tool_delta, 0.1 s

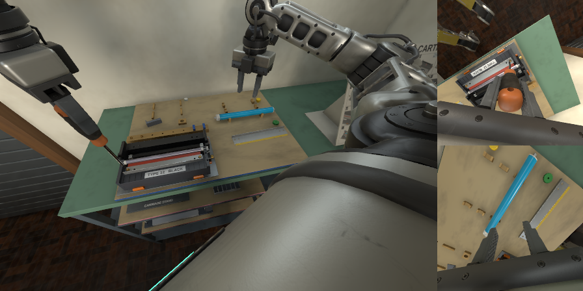R 99 270 456, 0 100 0, 84 0 -54, 45. L -249 180 199, 0 100 0, -86 0 52, 33. Base. Head -38 51. Camera 418, 0 78 63, 100 0 0

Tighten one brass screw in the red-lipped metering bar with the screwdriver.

R500500500 L500500500500500444467 B500500500
